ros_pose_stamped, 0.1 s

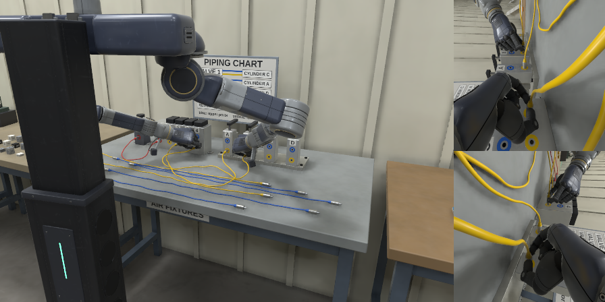R 595 -280 888, 76 -11 -64, 14 99 0, 3, tips 17 34 107, 18 57 108, 7 45 63, -10 43 56, -21 42 51. L 637 -42 887, 73 -28 -63, 19 96 -20, 2, tips 18 -34 106, 19 -57 108, 7 -45 63, -10 -43 56, -22 -41 51. Base. Camera -701 -522 1366, 92 23 -33, 24 -97 0
right_pose: {position: {x: 0.5951, y: -0.2796, z: 0.8879}, orientation: {x: 0.065, y: 0.903, z: -0.030, w: 0.423}}
right_gripper: {position: 0.0027}
right_thumb: {thumb_x: 0.0174, thumb_y: 0.0336, thumb_z: 0.1065}
right_index: {index_x: 0.0185, index_y: 0.0572, index_z: 0.1080}
right_middle: {middle_x: 0.0067, middle_y: 0.0454, middle_z: 0.0630}
right_ring: {ring_x: -0.0100, ring_y: 0.0429, ring_z: 0.0563}
right_little: {little_x: -0.0214, little_y: 0.0417, little_z: 0.0509}
left_pose: {position: {x: 0.6371, y: -0.0419, z: 0.8875}, orientation: {x: 0.047, y: 0.900, z: -0.135, w: 0.411}}
left_gripper: {position: 0.0022}
left_thumb: {thumb_x: 0.0180, thumb_y: -0.0339, thumb_z: 0.1062}
left_index: {index_x: 0.0189, index_y: -0.0574, index_z: 0.1081}
left_middle: {middle_x: 0.0067, middle_y: -0.0449, middle_z: 0.0627}
left_ring: {ring_x: -0.0101, ring_y: -0.0432, ring_z: 0.0561}
left_little: {little_x: -0.0217, little_y: -0.0415, little_z: 0.0510}
base: {forward: 0.0000, left: 0.0000, turn_left: 0.000}

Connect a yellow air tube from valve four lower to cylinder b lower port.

right_pose: {position: {x: 0.5970, y: -0.2804, z: 0.8879}, orientation: {x: 0.065, y: 0.904, z: -0.030, w: 0.422}}
right_gripper: {position: 0.0000}
right_thumb: {thumb_x: 0.0184, thumb_y: 0.0436, thumb_z: 0.1015}
right_index: {index_x: 0.0206, index_y: 0.0472, index_z: 0.1025}
right_middle: {middle_x: 0.0067, middle_y: 0.0444, middle_z: 0.0640}
right_ring: {ring_x: -0.0100, ring_y: 0.0429, ring_z: 0.0572}
right_little: {little_x: -0.0213, little_y: 0.0417, little_z: 0.0519}
left_pose: {position: {x: 0.6396, y: -0.0424, z: 0.8867}, orientation: {x: 0.047, y: 0.900, z: -0.135, w: 0.411}}
left_gripper: {position: 0.0000}
left_thumb: {thumb_x: 0.0199, thumb_y: -0.0544, thumb_z: 0.0937}
left_index: {index_x: 0.0225, index_y: -0.0389, index_z: 0.0956}
left_middle: {middle_x: 0.0067, middle_y: -0.0449, middle_z: 0.0631}
left_ring: {ring_x: -0.0102, ring_y: -0.0434, ring_z: 0.0563}
left_little: {little_x: -0.0214, little_y: -0.0417, little_z: 0.0512}
base: {forward: 0.0001, left: 0.0000, turn_left: 0.000}
